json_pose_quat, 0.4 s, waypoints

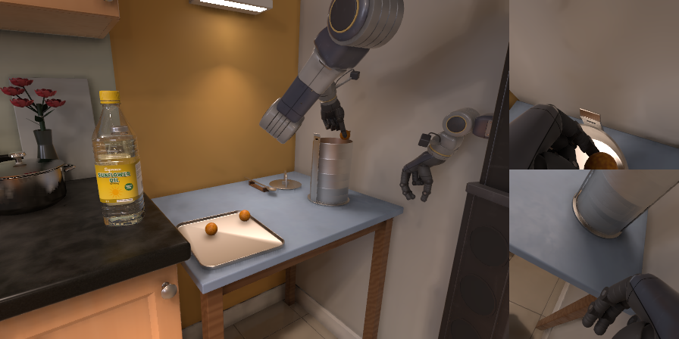R 258 -105 107, -16 -5 -99, 95 26 -17, 25, tips 15 26 124, 23 67 125, 6 67 125, -10 40 66, -21 39 59. L 518 9 257, -30 -27 -92, -90 40 17, 16, tips 15 -25 124, 15 -68 126, 6 -44 67, -10 -41 60, -21 -40 54. Base. Camera -450 499 403, 95 -16 -26, -17 -99 0
{"right": {"position": [0.258, -0.105, 0.107], "rotation": [0.049, -0.604, -0.792, 0.068], "gripper": 0.025, "thumb": [0.015, 0.026, 0.124], "index": [0.023, 0.067, 0.125], "middle": [0.006, 0.067, 0.125], "ring": [-0.010, 0.040, 0.066], "little": [-0.021, 0.039, 0.059]}, "left": {"position": [0.518, 0.009, 0.257], "rotation": [0.204, 0.545, -0.813, 0.029], "gripper": 0.016, "thumb": [0.015, -0.025, 0.124], "index": [0.015, -0.068, 0.126], "middle": [0.006, -0.044, 0.067], "ring": [-0.010, -0.041, 0.060], "little": [-0.021, -0.040, 0.054]}, "base": [0.000, 0.000, 0.000]}

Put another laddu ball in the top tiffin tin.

{"right": {"index": [0.023, 0.067, 0.126], "middle": [0.006, 0.068, 0.125], "ring": [-0.010, 0.041, 0.065]}, "left": {"position": [0.518, 0.009, 0.216], "rotation": [0.207, 0.541, -0.815, 0.032], "gripper": 0.002, "thumb": [0.016, -0.032, 0.123], "index": [0.016, -0.062, 0.124], "little": [-0.021, -0.040, 0.055]}}
